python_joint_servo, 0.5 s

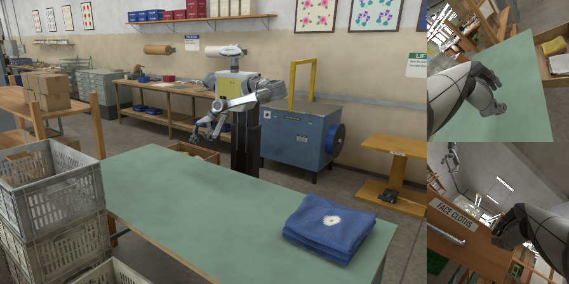R joints -54 15 -16 97 9 58 -4, 192 -319 752, 89 -1 -46, 46 0 89, 4, tips 17 41 134, 24 61 135, 7 61 136, -11 61 131. L joints 78 70 -87 124 75 -36 16, 581 156 1010, 0 0 -100, -50 87 0, 42, tips 14 -22 134, 24 -79 135, 6 -80 135, -11 -80 131. Torso joints 769. Base. Camera 1885 1365 1600, -71 -62 -33, -65 76 -1
right.servo_j([-0.942, 0.256, -0.286, 1.694, 0.165, 1.009, -0.076])
right.gripper.move(0.004)
right.move_thumb(0.017, 0.041, 0.134)
right.move_index(0.024, 0.061, 0.135)
right.move_middle(0.007, 0.061, 0.136)
right.move_ring(-0.011, 0.061, 0.131)
left.servo_j([1.357, 1.222, -1.523, 2.165, 1.310, -0.627, 0.287])
left.gripper.move(0.042)
left.move_thumb(0.014, -0.022, 0.134)
left.move_index(0.024, -0.079, 0.135)
left.move_middle(0.006, -0.080, 0.135)
left.move_ring(-0.011, -0.080, 0.131)
torso.move(0.769)
base.move(0.000, 0.000, 0.000)

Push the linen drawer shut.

right.servo_j([-0.801, 0.230, -0.313, 1.446, 0.186, 1.163, -0.091])
right.move_ring(-0.011, 0.062, 0.131)
left.servo_j([1.357, 1.223, -1.523, 2.167, 1.308, -0.627, 0.288])
left.move_thumb(0.013, -0.021, 0.134)
left.move_index(0.024, -0.080, 0.135)
left.move_ring(-0.011, -0.080, 0.132)
